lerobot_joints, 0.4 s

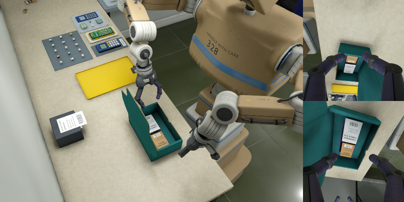R joints 107 20 -98 95 -70 17 -11, 410 -95 174, 1 26 -97, -100 1 -1, 62, tips 0 -39 146, 0 39 147. L joints 113 26 -111 88 -64 26 -21, 447 165 176, 0 -26 -96, 100 4 -1, 32, tips 0 25 146, 0 -24 146. Torso joints 492. Base. Camera 871 445 1053, -41 -48 -78, -77 64 2
{"right_j1.pos": 106.9, "right_j2.pos": 19.7, "right_j3.pos": -98.4, "right_j4.pos": 94.8, "right_j5.pos": -70.3, "right_j6.pos": 17.1, "right_j7.pos": -10.9, "right_grip.pos": 49, "right_thumb_x.pos": 0.0, "right_thumb_y.pos": -39.4, "right_thumb_z.pos": 145.6, "right_index_x.pos": 0.0, "right_index_y.pos": 39.3, "right_index_z.pos": 146.6, "left_j1.pos": 112.8, "left_j2.pos": 25.8, "left_j3.pos": -111.4, "left_j4.pos": 88.5, "left_j5.pos": -63.8, "left_j6.pos": 26.1, "left_j7.pos": -21.1, "left_grip.pos": 26, "left_thumb_x.pos": 0.0, "left_thumb_y.pos": 24.7, "left_thumb_z.pos": 145.7, "left_index_x.pos": 0.0, "left_index_y.pos": -24.2, "left_index_z.pos": 146.0, "t1.pos": 491.7, "forward.pos": 0.0, "left.pos": 0.0, "turn_left.pos": 0.0}

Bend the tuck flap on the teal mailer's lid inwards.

{"right_j1.pos": 107.9, "right_j2.pos": 19.7, "right_j3.pos": -99.5, "right_j4.pos": 94.7, "right_j5.pos": -69.8, "right_j6.pos": 18.4, "right_j7.pos": -11.2, "right_grip.pos": 49, "right_thumb_x.pos": 0.0, "right_thumb_y.pos": -39.6, "right_thumb_z.pos": 145.6, "right_index_x.pos": 0.0, "right_index_y.pos": 39.4, "right_index_z.pos": 146.5, "left_j1.pos": 113.2, "left_j2.pos": 25.4, "left_j3.pos": -111.8, "left_j4.pos": 88.1, "left_j5.pos": -63.9, "left_j6.pos": 26.5, "left_j7.pos": -22.9, "left_grip.pos": 26, "left_thumb_x.pos": 0.0, "left_thumb_y.pos": 24.8, "left_thumb_z.pos": 145.7, "left_index_x.pos": 0.0, "left_index_y.pos": -24.7, "left_index_z.pos": 146.2, "t1.pos": 491.1, "forward.pos": 0.0, "left.pos": -0.1, "turn_left.pos": 0.0}
